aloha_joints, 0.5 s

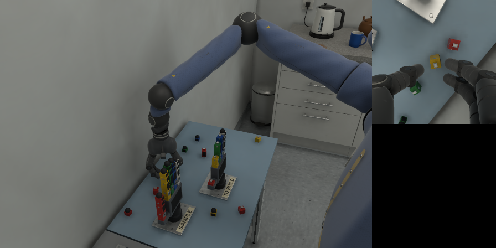R joints 107 16 -116 95 -68 14 134, 783 9 77, 0 0 -100, 82 57 0, 35, tips 0 -29 177, 15 28 178, -15 28 178. Torso joints 630. Base. Camera 176 768 941, 45 -70 -55, -85 -52 -4
[1.872, 0.273, -2.021, 1.661, -1.185, 0.248, 2.334, 0.23, 0.000, -0.029, 0.177, 0.015, 0.028, 0.178, -0.015, 0.028, 0.178, 0.630, 0.000, 0.000, 0.000]

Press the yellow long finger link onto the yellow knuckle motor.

[1.830, 0.268, -2.033, 1.656, -1.164, 0.198, 2.322, 0.12, 0.000, -0.020, 0.177, 0.015, 0.019, 0.178, -0.015, 0.018, 0.178, 0.630, 0.000, 0.000, 0.000]
